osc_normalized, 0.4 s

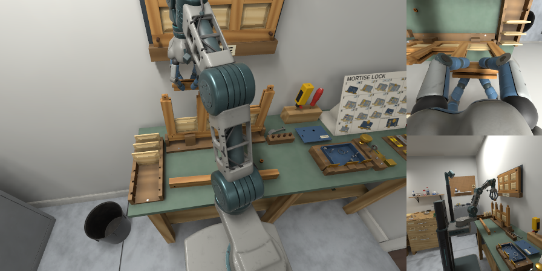R 585 125 303, 2 0 -100, 71 70 1, 36, tips 0 -27 157, 27 0 157, 0 28 157, -28 0 157. Base. Head -9 49. Camera 18 152 656, 65 -10 -75, -15 -99 0

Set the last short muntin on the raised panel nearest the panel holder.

[0.030, 0.092, -0.119, -0.005, 0.024, 0.000, 0.73, 0.000, 0.000, 0.000, 0.000, 0.000, 0.000, -0.006, 0.000, -0.006, 0.000, 0.000, 0.000, 0.000, 0.000, 0.000, 0.000, 0.000]
